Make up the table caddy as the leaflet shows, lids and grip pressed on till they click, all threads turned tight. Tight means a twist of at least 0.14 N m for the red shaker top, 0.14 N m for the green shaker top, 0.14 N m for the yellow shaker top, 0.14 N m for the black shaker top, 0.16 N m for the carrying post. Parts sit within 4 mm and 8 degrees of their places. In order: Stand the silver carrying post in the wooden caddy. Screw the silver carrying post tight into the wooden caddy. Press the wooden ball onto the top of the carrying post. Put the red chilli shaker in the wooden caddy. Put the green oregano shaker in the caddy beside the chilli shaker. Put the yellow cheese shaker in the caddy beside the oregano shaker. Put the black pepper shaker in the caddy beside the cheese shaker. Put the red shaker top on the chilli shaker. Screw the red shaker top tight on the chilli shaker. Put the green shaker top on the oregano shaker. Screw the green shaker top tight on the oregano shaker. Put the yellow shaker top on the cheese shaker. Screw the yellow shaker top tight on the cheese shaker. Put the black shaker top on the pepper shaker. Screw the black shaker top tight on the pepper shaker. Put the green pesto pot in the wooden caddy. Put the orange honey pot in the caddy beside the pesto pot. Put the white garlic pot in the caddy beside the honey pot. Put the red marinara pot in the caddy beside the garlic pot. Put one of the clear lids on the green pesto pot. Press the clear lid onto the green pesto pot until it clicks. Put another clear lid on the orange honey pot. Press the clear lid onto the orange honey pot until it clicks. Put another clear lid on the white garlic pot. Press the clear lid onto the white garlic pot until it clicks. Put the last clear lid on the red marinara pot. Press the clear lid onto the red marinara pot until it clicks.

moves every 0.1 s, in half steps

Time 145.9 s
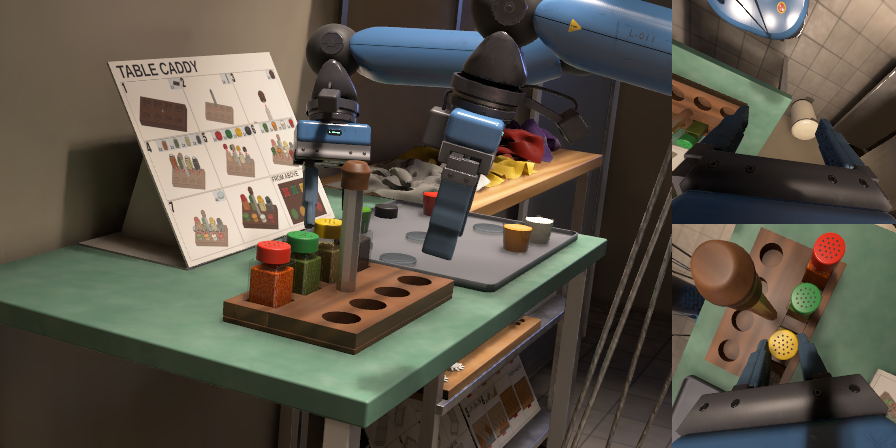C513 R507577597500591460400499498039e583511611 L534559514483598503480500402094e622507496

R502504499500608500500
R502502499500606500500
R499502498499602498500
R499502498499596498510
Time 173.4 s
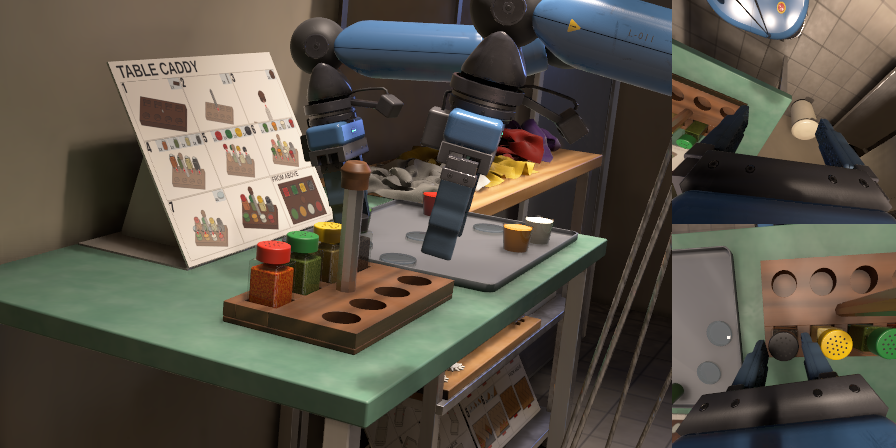C513 R515578612528596493476500403047e578510610 L534559514483598503480500402094e622507496

R502500499500396500500
R500498500500394500500
R500498500500394500500
R502500499499394498500
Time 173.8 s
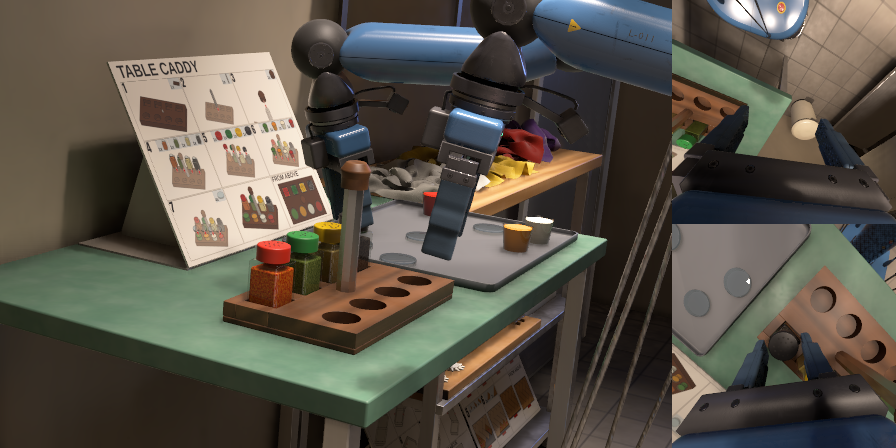C513 R515578612524596516554500416047e579510606 L534559514483598503480500402094e622507496

R502500501500394500500
R501500502500396500500
R500500500500396500500
R500500500500394500500
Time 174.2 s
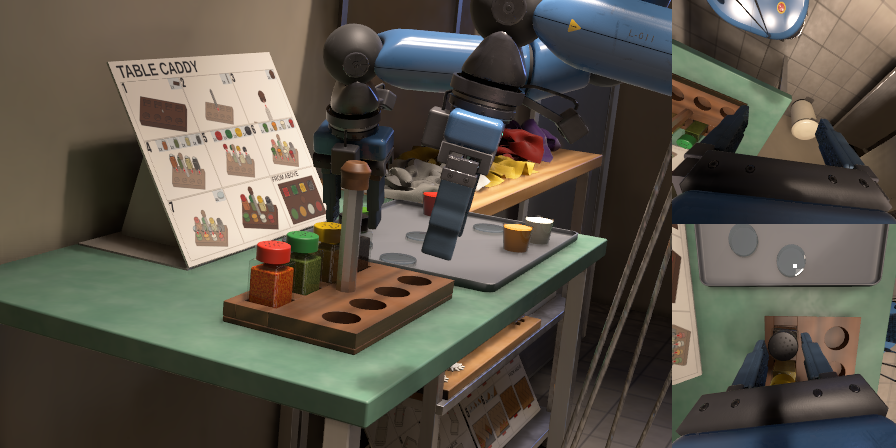C513 R515578612506596528598500480047e590514604 L534559514483598503480500402094e622507496

R500500500500394500500
R500500500500418500488
R500500500500462500500
hold
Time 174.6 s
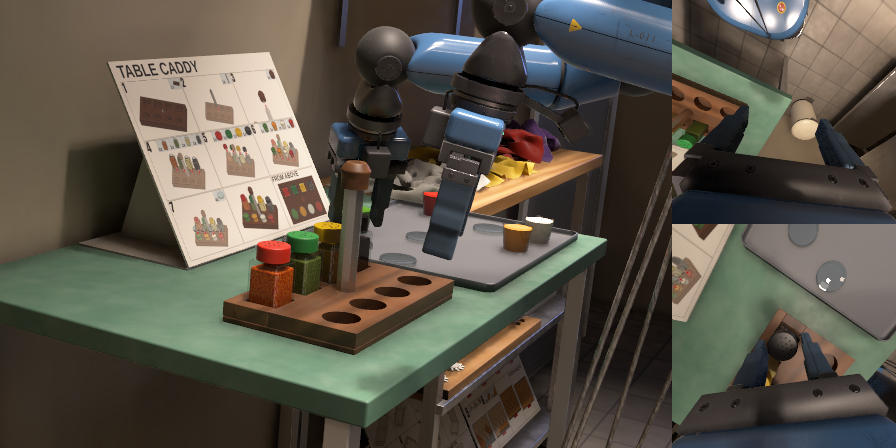C513 R515578612492596528596500528042e599516605 L534559514483598503480500402094e622507496

hold
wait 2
R500500500500500500493
R500500500500500500504
hold
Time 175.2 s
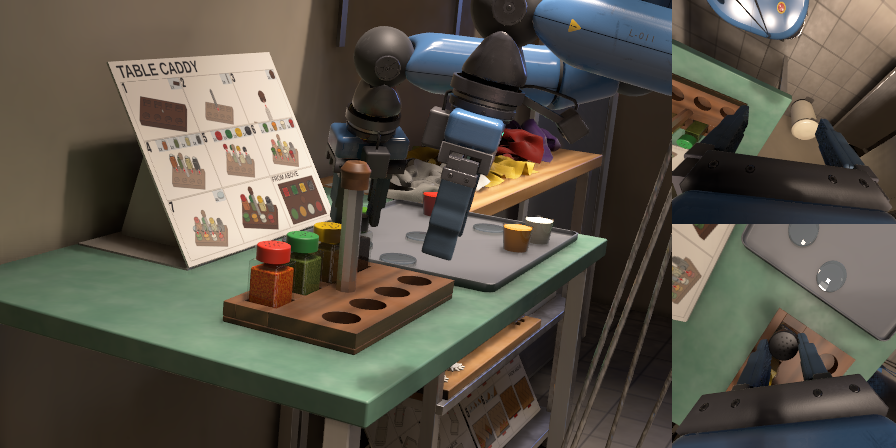C513 R515578612492596528596500527039e599516605 L534559514483598503480500402094e622507496

hold
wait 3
R501500502498544501500
R500500500498590501500
R500502500500604500500
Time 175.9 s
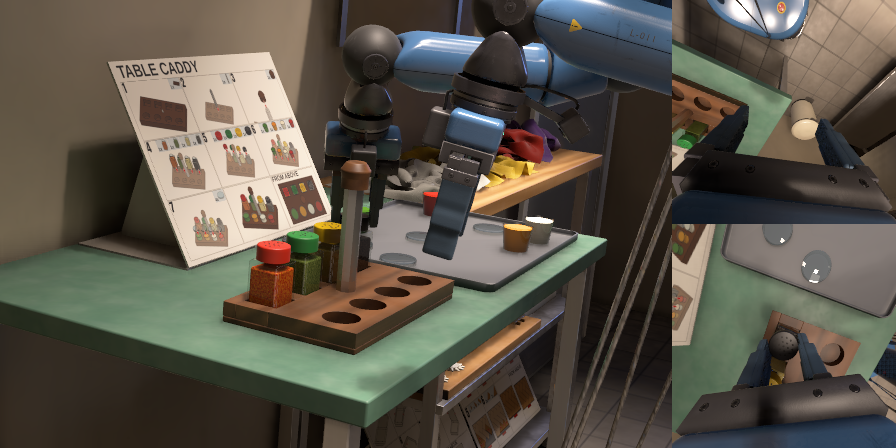C513 R515578612499596528600500504039e593515604 L534559514483598503480500402094e622507496

R500502500502606499500
R500502500500606500500
R501502502500606500500
R502502501501606502500
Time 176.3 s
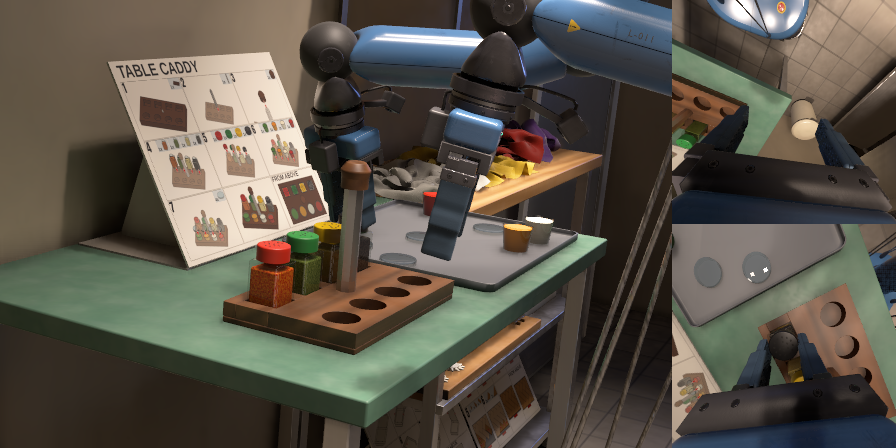C513 R515578612523596518564499423039e581511605 L534559514483598503480500402094e622507496

R502502499501606502500
R502502499502604499500
R502502499502606499500
R502502499500606500500
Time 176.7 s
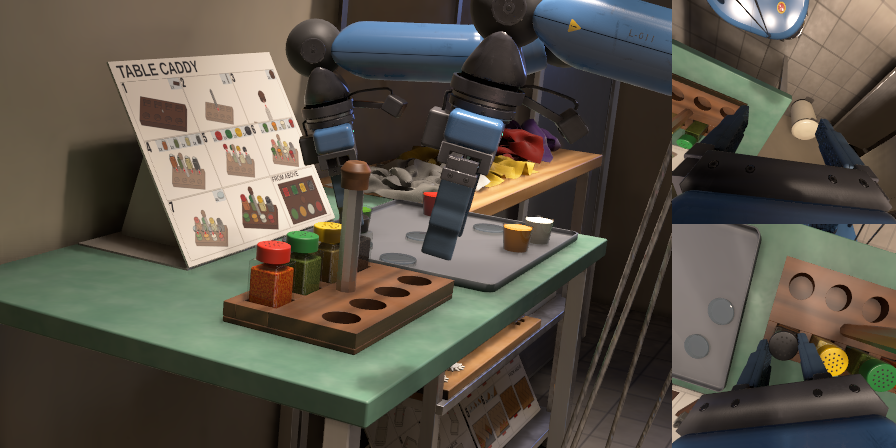C513 R515578612529596497489500401039e577509609 L534559514483598503480500402094e622507496

R502502499500606500500
R502502499502606499500
R502502499502604499500
R500502500502604499500
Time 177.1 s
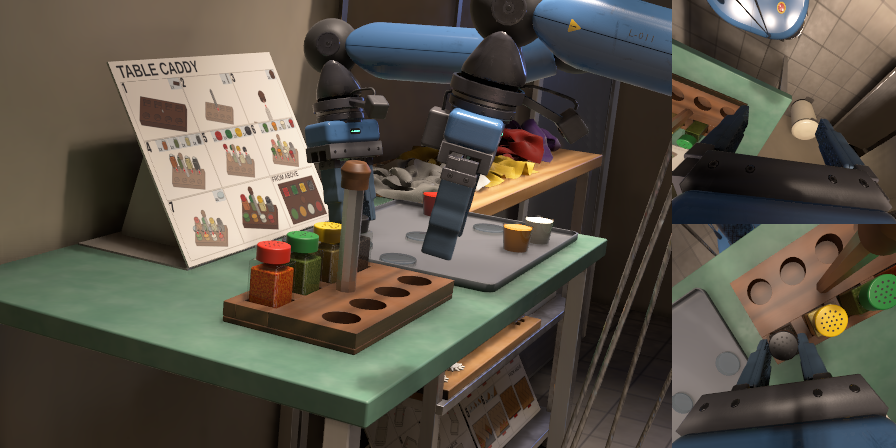C513 R515578612517596477420500440039e583511612 L534559514483598503480500402094e622507496

R500502500502606499500
R502502499500606500500
R502502499500606500500
R502502499502606499500
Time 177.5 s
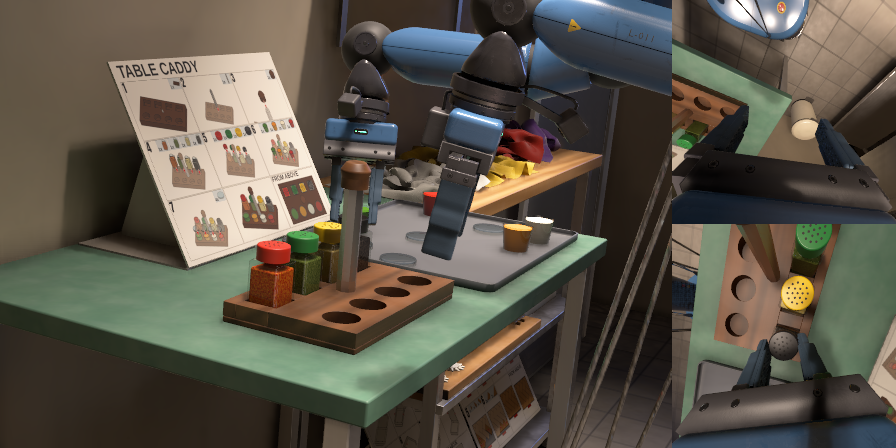C513 R515578612495596471401500516039e596515611 L534559514483598503480500402094e622507496

R502502499502606499500
R499502498500606500500
R499502498500604500500
R500502500500602500500
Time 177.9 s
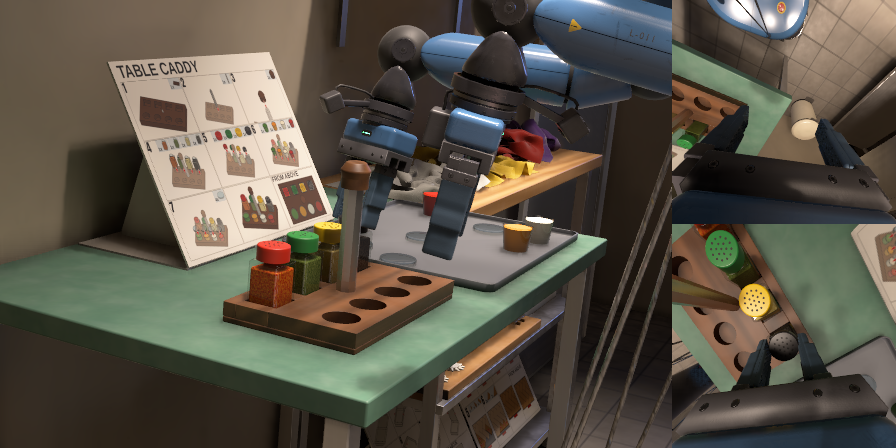C513 R515579612476596484443500582040e608517608 L534559514483598503480500402094e622507496

R500502500500596500510
R500502500500564500508
R500500500500526500500
hold
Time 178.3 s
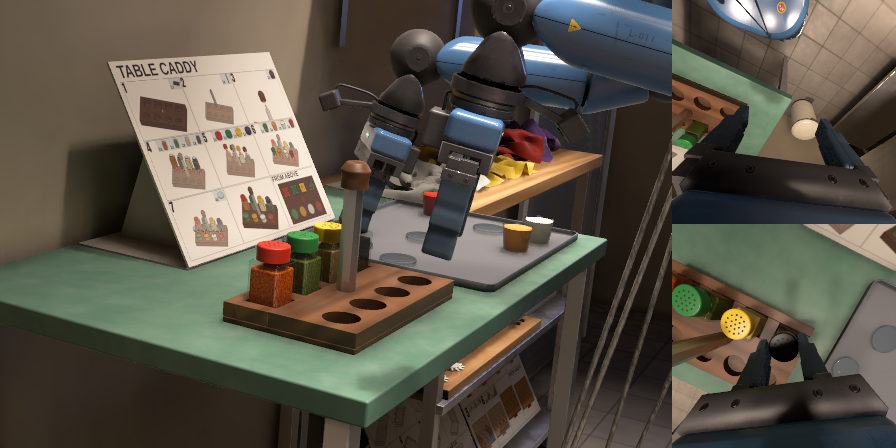C513 R515579612472596497487500599042e611517607 L534559514483598503480500402094e622507496

hold
hold
hold
hold
R500484500
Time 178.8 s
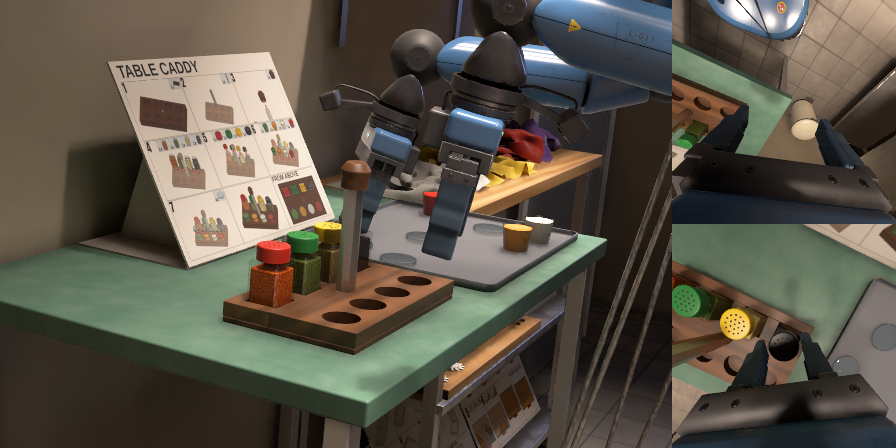C513 R515578612472596497488500599047e611517607 L534559514483598503480500402094e622507496

R501468502500500500515
R501454516499494498500
R502448535501486496500
R503468572502472491500
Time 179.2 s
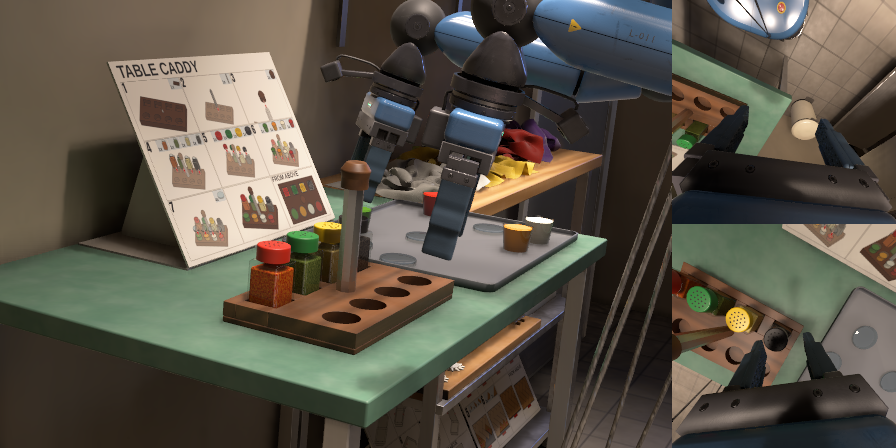C513 R516569618474596495480500598060e610517607 L534559514483598503480500402094e622507496

R505498605503458489500
R506520622505450488500
R505530628507448488500
R505532628509448487500
